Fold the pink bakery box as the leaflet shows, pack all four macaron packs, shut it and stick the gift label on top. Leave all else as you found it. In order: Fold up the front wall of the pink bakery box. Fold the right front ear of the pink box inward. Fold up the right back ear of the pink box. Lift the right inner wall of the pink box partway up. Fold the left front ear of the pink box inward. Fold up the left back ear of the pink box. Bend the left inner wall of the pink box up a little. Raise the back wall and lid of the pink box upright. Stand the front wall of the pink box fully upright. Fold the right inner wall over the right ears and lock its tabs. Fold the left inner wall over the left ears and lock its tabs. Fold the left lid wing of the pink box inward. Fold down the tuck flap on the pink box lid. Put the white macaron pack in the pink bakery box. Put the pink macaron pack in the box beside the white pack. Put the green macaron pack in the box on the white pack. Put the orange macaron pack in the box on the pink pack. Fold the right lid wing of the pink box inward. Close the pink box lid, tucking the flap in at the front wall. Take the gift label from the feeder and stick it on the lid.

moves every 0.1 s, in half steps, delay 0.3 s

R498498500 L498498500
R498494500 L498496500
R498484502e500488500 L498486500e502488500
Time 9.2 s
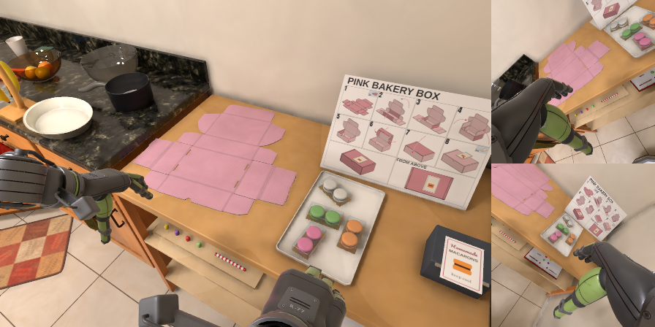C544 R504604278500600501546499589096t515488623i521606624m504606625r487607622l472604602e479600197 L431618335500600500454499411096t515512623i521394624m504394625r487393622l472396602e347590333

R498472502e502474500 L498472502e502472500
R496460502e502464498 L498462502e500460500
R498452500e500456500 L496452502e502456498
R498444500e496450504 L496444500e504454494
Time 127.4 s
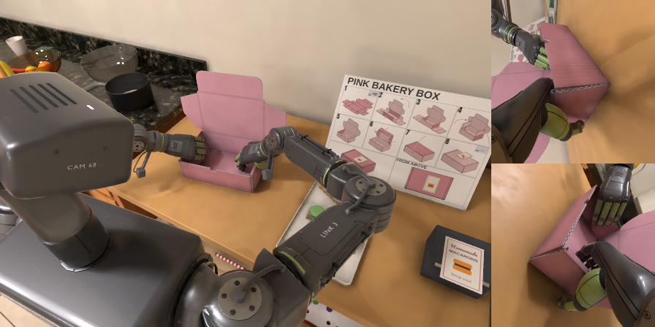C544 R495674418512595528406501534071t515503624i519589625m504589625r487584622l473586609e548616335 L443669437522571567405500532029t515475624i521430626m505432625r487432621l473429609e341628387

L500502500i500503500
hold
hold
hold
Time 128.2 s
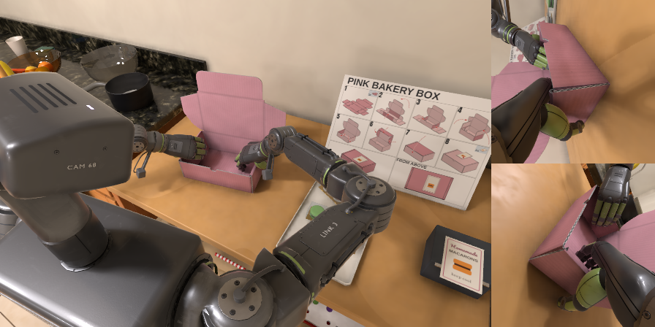C544 R495674418512595528406501534071t515503624i519589625m504589625r487584622l473586609e548616335 L443670437522571566405500532027t515474624i521433625m504432625r487432621l473429609e341628387

Lt502484494i500510497m500504499
Lt501493498i500503499m500502500r500503500l500502500
Lt502496499i500501500
Lt502493498i500503500
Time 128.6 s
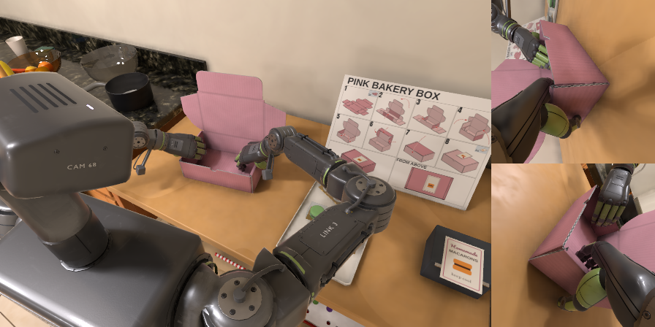C544 R495674418512595528406501534071t515503624i519589625m504589625r487584622l473586609e548616335 L443671438520576561405500531008t515462621i521441623m504437624r488437621l473436609e342628388

R502518496 Lt503481492i500509497m500504498
L504498496t505474487i499513495m500506497
L504494496t505474487
L506490496t505473487i499514495m500505499r500503500l500503500
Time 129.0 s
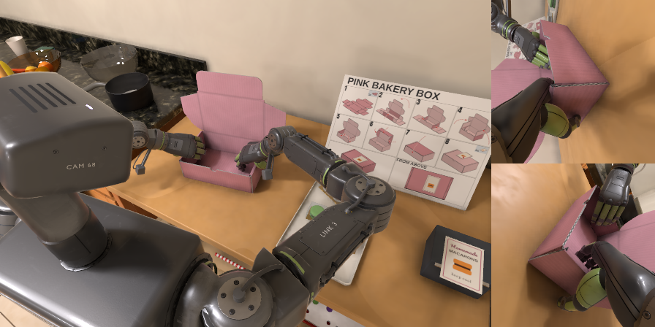C544 R495674418512595528406501534071t515503624i519589625m504589625r487584622l473586609e548616335 L443671438520577561405500531008t515462622i521441624m504438624r487440621l473438609e343628388

L506488496504500498500i500515494m500506498r501504498
L506486496506500498500t505473487i500516494m500507498r501505498l500503500
Lt505472486l500502500
Lm501507498r500503499
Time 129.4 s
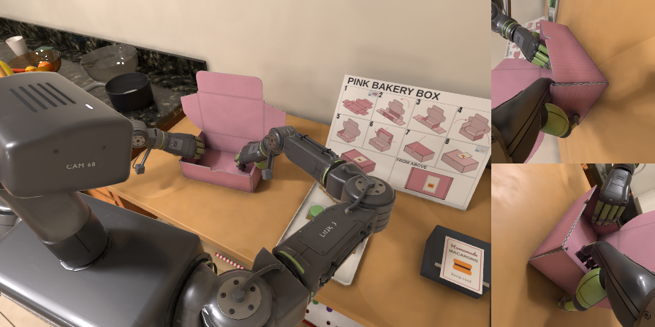C544 R495674419511595528406501534071t515503624i519588625m504589625r487584622l473586609e548616335 L442671438520576561405500531004t515460622i520442624m504441623r488440621l473440609e342628388

L506490498502500496500m501507497l500502499
hold
L506490496502500498500
hold
hold
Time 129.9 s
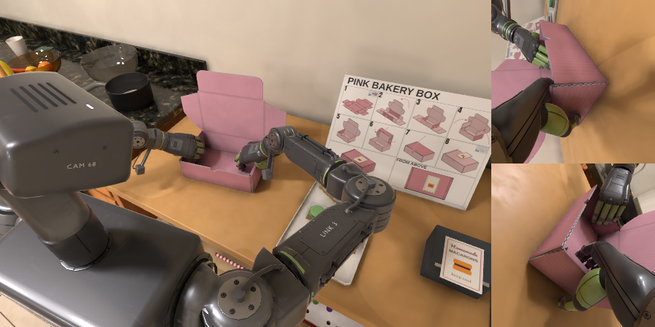C544 R495673419511595528406501534071t515503624i519589625m504589625r487584622l473586609e549616334 L443670438520576562405500531004t515461622i520443624m504442624r488441621l473441609e342628387

L506494498506500496500t503478490i500512495m500505497l500501500
L506498498510500495500t501492497i500504498m500502499r500501500l500501500
L504502496512500495500t500501500i500499500m500499500r500499500l500499500
L504504498510500495500t500503500i499497500m500497500r500496500l500497500
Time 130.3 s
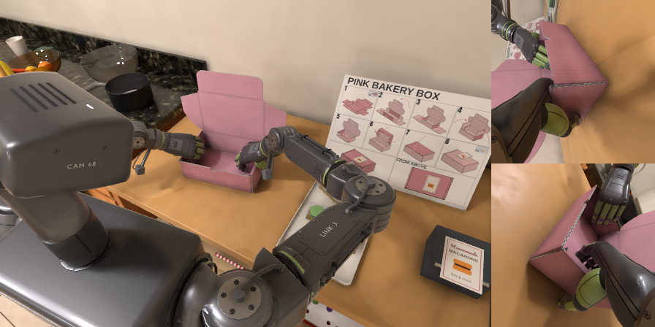C544 R495673419511595528406501534071t515503624i519589625m504589625r487584622l473586609e549616334 L443670438520575563405499531004t515461622i520443624m504442624r488441621l473441609e342628387

L504514498508500496500i500496500m500496500r500496500l500496500
L502522498
L500530498i500499500m500499500
L498534500t500498499m500501500
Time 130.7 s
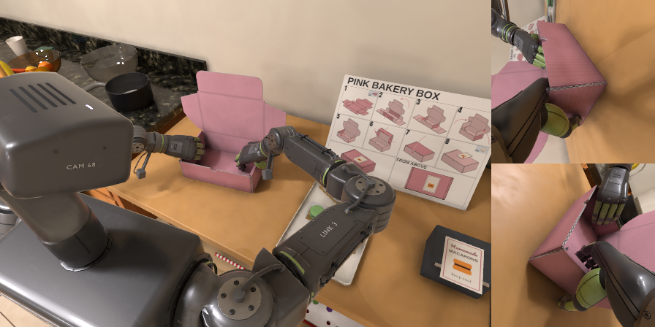C544 R495674418512595528406502534071t515503624i519589625m504589625r487584622l473586609e548616335 L443671438522571567405500531009t516464623i521441624m504440624r488440621l473440609e341629386

L496534500504502500500
L496530500t501496498
L496522502500500502500t502495498
L496512504496500502500t502500501i501498501m500498501r500504500l500501500
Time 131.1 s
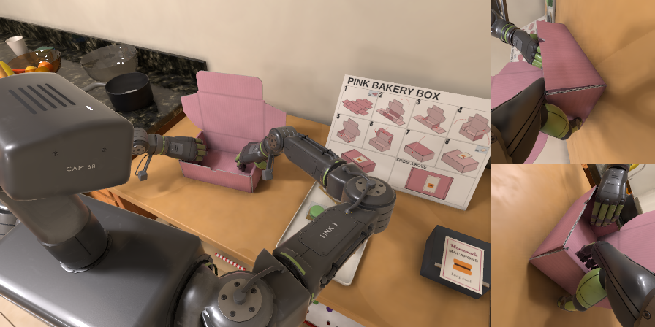C544 R495674418512595528406502534071t515503624i518590625m504589625r487584622l473586609e548616335 L444671438523570568405501531015t514468623i520438624m504438624r488437621l473437609e342630386

L496502504494500502500t502497500i501500500m500499501
L498492504492500502500t502490498i500504499m500501500
L500490504t502479493i499512496m500505498r500503499
Lt503470487i499517494m500508497r500505498
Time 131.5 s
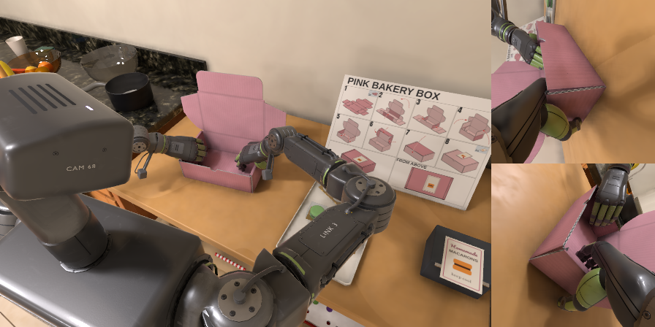C544 R495674418512595528406502534071t515503624i518589625m504589625r487584622l473586609e548617335 L444672437521574564405500531015t514468622i521437625m504438624r488438621l473438609e342629387

L502490498r500505498
L504486496t502472486i500513495m500506498r500504499l500502500
L504484496504500498500i499514495m500507498l500503500
L504482496506500496500t501471485i499515494m500508497r501504499l500504500
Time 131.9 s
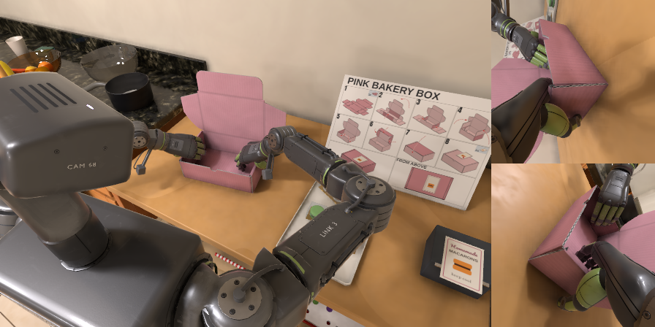C544 R495674419512595528406502534071t515503624i519588625m504589625r487584622l473586609e548616335 L443672438520577561405500531004t516462622i521443623m504441623r487441621l473438609e343628388

Li499516494r501505498
Lt501470485m501508497
hold
hold
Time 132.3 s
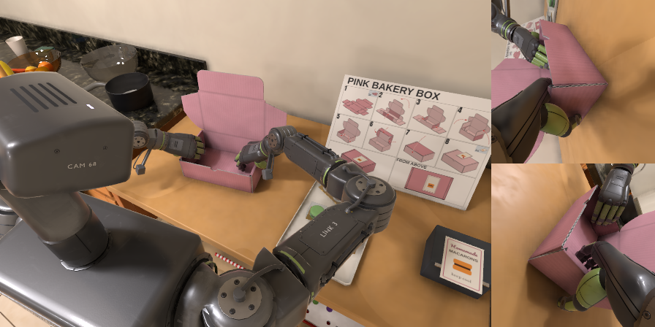C544 R495673419511595528406501534071t515502624i519589625m504589625r487584622l473586609e549616334 L443670438520576562405500531004t516462622i520443624m504442624r487441621l473441609e342628388

L502498500512502497500t500472486i499513494m500507497r500504499
L504504500518502493500t499478491i499509496m500505498r500503499e490502492
L502514498516500493500t497483493i500507497m500504498l501501500
L502518498514500495500t496486495i500505499m500503499
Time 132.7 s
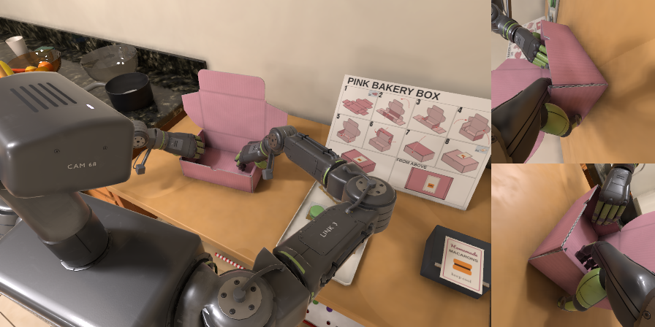C544 R495673419511595528406501534071t515502624i519589625m504589625r487584622l473586609e549616334 L443670438520575563405500531004t516462623i521444624m505443624r488442621l473441609e342628387

L500518496t495487495i500503499m500502499r500501500l500501500
Lt494488496i500502500m500501500
L498518498t494489496i500501500
Lt495490497m499500500
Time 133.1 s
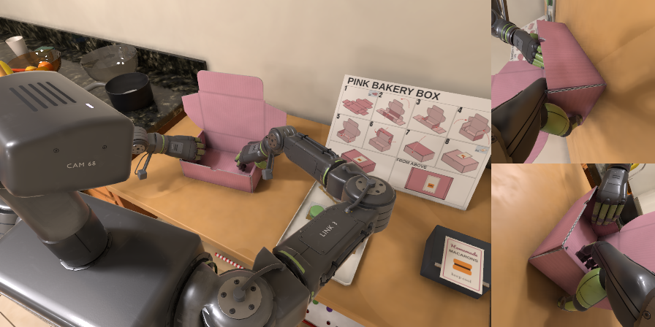C544 R495674419512595528406502534071t515502624i519588625m504589625r487584622l473586609e548616335 L444671438522569569405500531005t517464624i521444624m505443624r488443621l473442609e341628387

Lt496491497i500500499
L496522500t499495499m500500499
L494528500t501500500i500499500m501500500r500499500
L494536500t501502500i500498501m501498501r500497500l500497500
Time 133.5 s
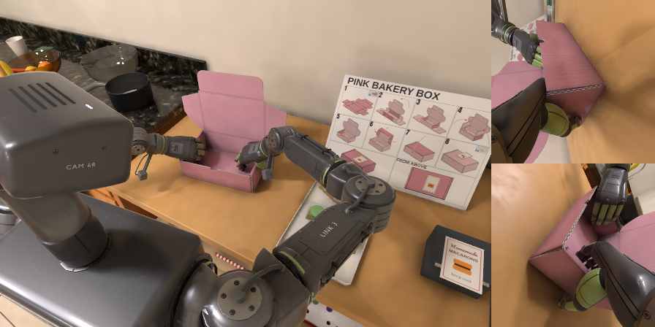C544 R495674419512595528406502534071t515502624i519588625m504589625r487584622l473586609e548616335 L444671438522569568405500531006t514465624i521444625m504443625r487443621l473443609e342628387

L492542500t501502500i500497501m500497501r500496500l500496500
L492546500m500497500l500497500
L490546501r500499500
L488544503t501499499
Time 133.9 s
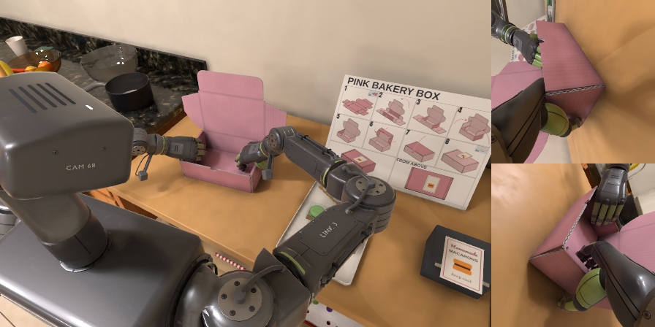C544 R495674418512595528406502534071t515502624i518589625m504589625r487584622l473586609e548616335 L444671438523569569405501531010t514467624i521443624m505442625r487442621l473442609e342629387

L488544503t501498499
Lt501497499
hold
Lt502497499i500499500m500499500r500499500l500499500
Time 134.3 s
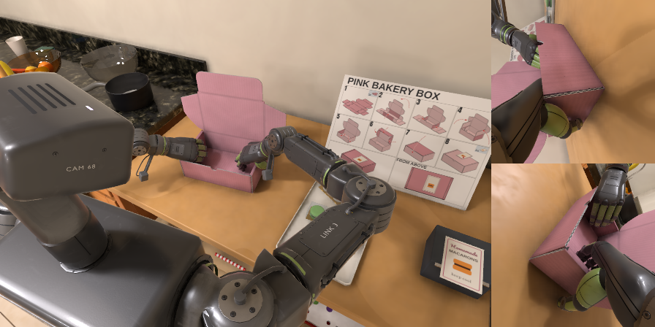C544 R495674418512595528406502534071t515502624i518589625m504589625r487584622l473586609e548616335 L445672438523570567405500532015t514470624i521441625m505439625r487439621l473439609e342629387

L488532503508500498500t502503499i500493500m500493500r500492500l500491500
L488518503506500498500t502504499i500492500
L490502501504500500500t502505500l499492500
L492486502502500500500t500503501m499498501
L487460479500500498500
L481432445i500499500
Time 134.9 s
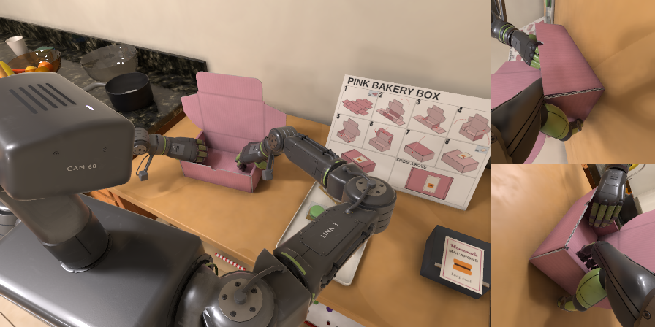C544 R495674418512595528406502534071t515502624i518589625m504589625r487584622l473586609e548616335 L444672437522571567405500532023t515472623i521435625m505434625r487433621l473433609e342629387

L474418423
L472414418i500498500m500498500r500499500l500499500
L475426437492494496500t500512500i500487500m500486500r500487500l500487500
L478448467480486491500t500515500i500484500m500484500r500484500l500485500
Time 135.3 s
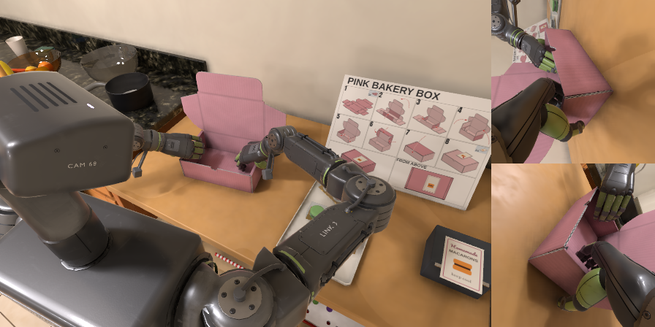C544 R495674419512595528406501534071t515502624i519588625m504589625r487584622l473586609e548616335 L441662430522572566405500531028t515475624i521432625m504432625r487431621l472429609e336623383

L478468497469478486500
L477482519459472484500l500495500
L479488529455468482500l500498500
L478488531455468480500
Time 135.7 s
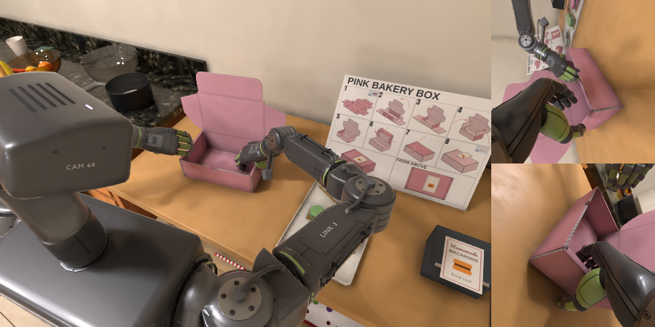C544 R495674419512595528406502534071t515502624i519588625m504589625r487584622l473586609e548616335 L435648419521576561403507525053t515487625i521419625m504418626r487418621l472416609e330617379

L476490531455468480500
L476492531457466480500
L478492531457466480500
L476492531455468480500
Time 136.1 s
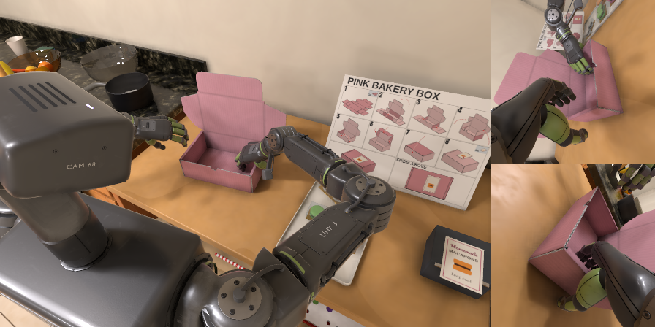C544 R495674419512595528406502534071t515502624i519588625m504589625r487584622l473586609e548616335 L431646424521589541403523500060t515490624i521416625m504416626r487415621l472413609e329616378

L476492531455468480500
L477494529457468482500
L477494529457468482500
L477492529457468480500
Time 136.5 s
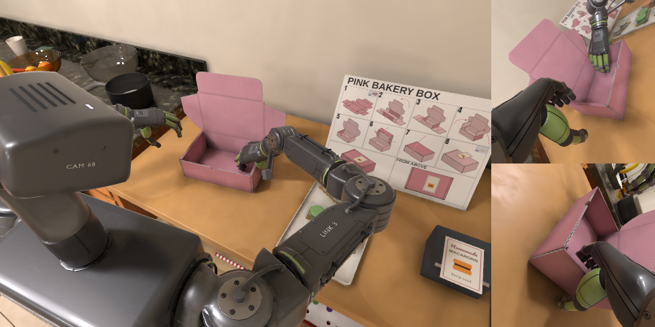C544 R495674419512595528406502534071t515502624i519588625m504589625r487584622l473586609e548616335 L426645430528595516411531468060t515491624i521416625m504416626r487415621l472413609e328616376

L475494529457468480500
L475496529457468480500
L477496529457466480500
L477494529457468482500
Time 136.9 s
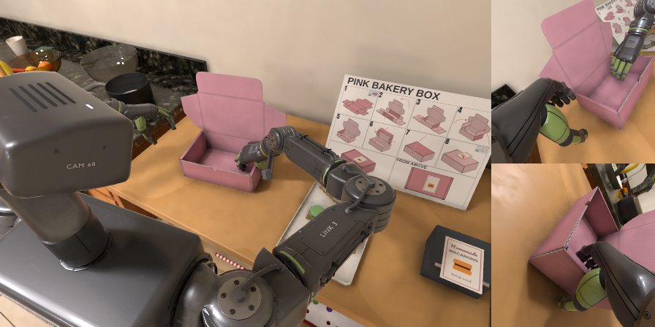C544 R495674419512595528406502534071t515502624i519588625m504589625r487584622l473586609e548616335 L422643435540591492427527438060t515491624i521416625m504416626r487415621l472413609e327616376

L486496539461472484500e509496512
L501496552469478486500e525502529
L520496573480484491500e548518548
L539498592490492495500e575524568
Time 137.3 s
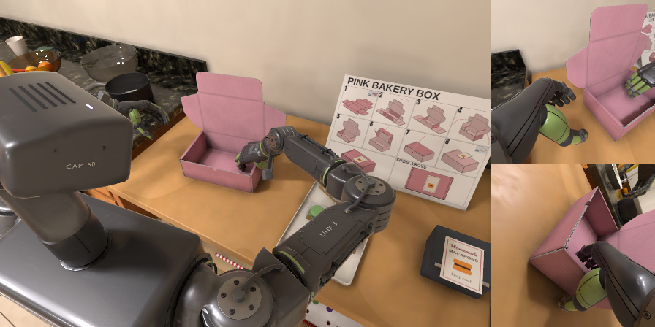C544 R495674419512595528406502534071t515502624i519588625m504589625r487584622l473586609e548616335 L417642441557579476448512416060t515491624i521416625m504416626r487415621l472413609e327616376

L551500595
L558500585
L559498569502498502500
L557496555
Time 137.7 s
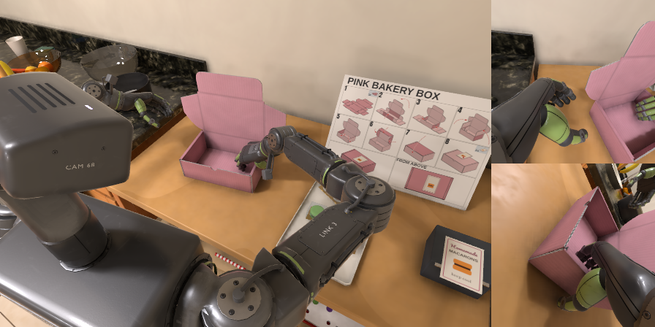C544 R495674419512595528406502534071t515502624i519588625m504589625r487584622l473586609e548617335 L422641459566569470459500409060t515491624i521416625m504416626r487415621l472413609e343619390

L540498534
L517498513
hold
hold
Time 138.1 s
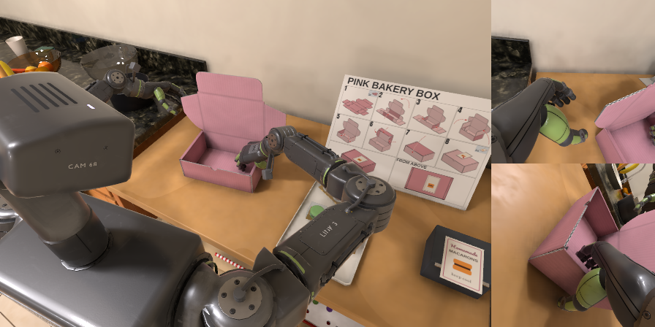C544 R495674419512595528406501534071t515502624i519588625m504589625r487584622l473586609e549616335 L434641473566569470459499409060t515490624i521416625m504416626r487415621l472413609e359620399

L506498498
L536498496502506500500
L561498487502512500500
L536498458
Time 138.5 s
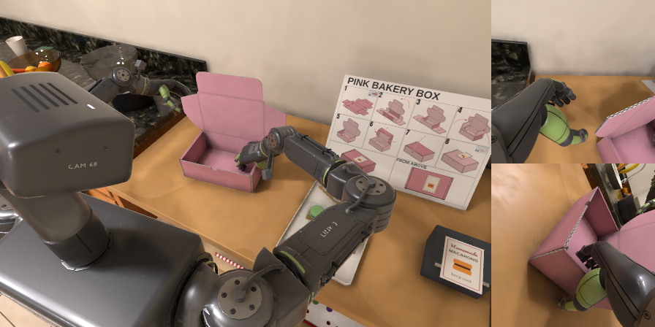C544 R495674419512595528406502534071t515502624i519588625m504589625r487584622l473586609e549616335 L435641474566569471459500409060t515490624i521416625m504416626r487415621l472413609e359620399

L496498430e431500472
L478498423500500500500
L487498433t500502500
L507498450
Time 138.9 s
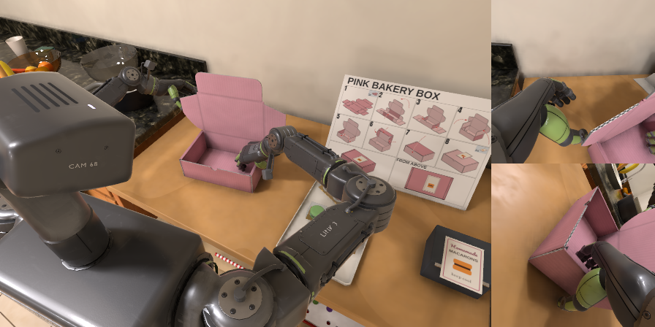C544 R495674419511595528406501534071t515502624i519589625m504589625r487584622l473586609e549616335 L443641468564570468454500411059t515490624i521416625m504416626r487415621l472413609e357620398

L522498463t502505500
L533496474
L539494480t504501500i500501500r500502500l500502500
L545492482i500502501m500502500l500501500
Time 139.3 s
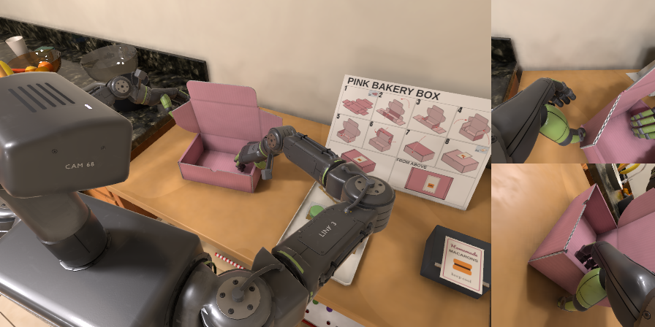C544 R494674418512595528406502533072t515502624i520589625m504589625r487584622l473586609e548616335 L440641457564570468455501411057t512487624i521416625m504416626r487415621l472413609e349620394

L545494482t505499501l500502500
L531494488i500501500
Lt505499501
hold
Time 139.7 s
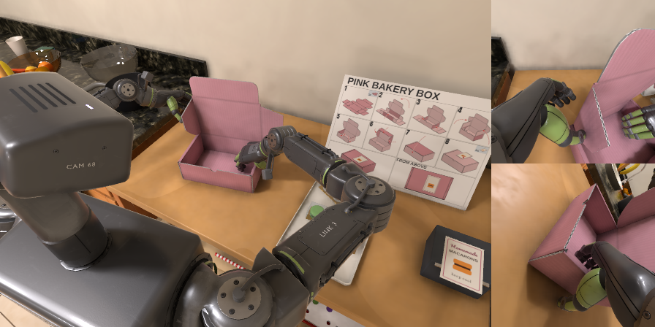C544 R494674418511595528406501533072t515502624i520590625m504589625r487584622l473586609e548617335 L447641452564570467454500411059t512490624i521416625m504416626r487417621l472414609e350620395

Lt505499500
hold
L506500496500498500500t502489500i500512500m500512500r500512500l500511500
L511502489500496500500t501489500
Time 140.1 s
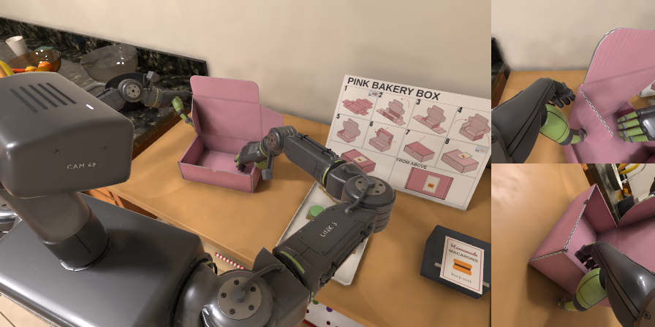C544 R494674418511595528406501533072t515502624i520590625m504589625r487584622l473586609e548617335 L450640450564570467454500411056t514489625i521417625m504418626r487417621l472416609e351620395

L513506483500494500500t500489500i500512500m500513500r500512500l500510500
L515508481500494500500t500505500i500512500m500513500r500512500l500510500
L517506487500494500500i500512500m500512500r500512500l500511500
L518502495t502493499i500501499m500499499r500504500l500505500
